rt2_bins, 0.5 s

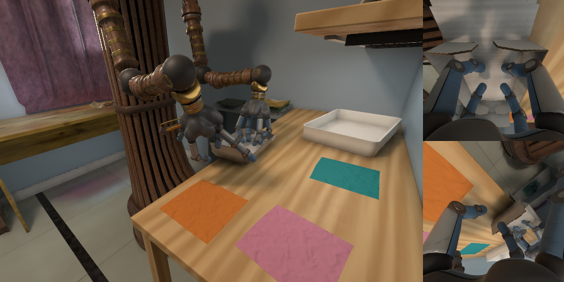R 618 -208 891, -4 43 -90, -8 90 43, 41, tips 0 -33 179, 146 0 157, 0 27 179, -146 0 158. L 602 73 828, 3 -24 -97, 66 73 -17, 55, tips 0 37 179, 38 0 179, 0 -37 179, -37 0 179. Base. Camera 1010 -642 1178, -62 68 -40, 75 66 -4

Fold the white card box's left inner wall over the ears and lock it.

0 128 128 125 128 128 128 212 128 129 128 128 128 127 128 127 128 128 127 128 128 128 128 128 128 128 176 128 128 128 128 128 128 128 128 128 128 128 128 128 128 128
